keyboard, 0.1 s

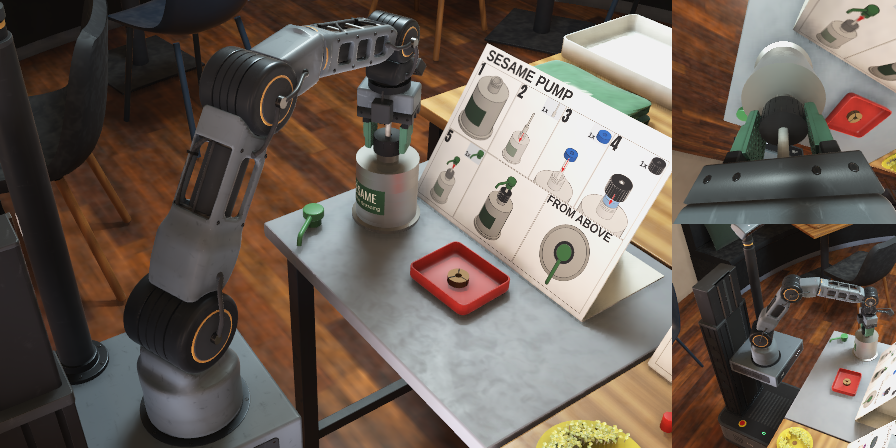R 82 729 1213, 1 100 1, 94 0 -35, 49. Base. Camera 885, -1 60 80, 100 1 0

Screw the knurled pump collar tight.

> x9
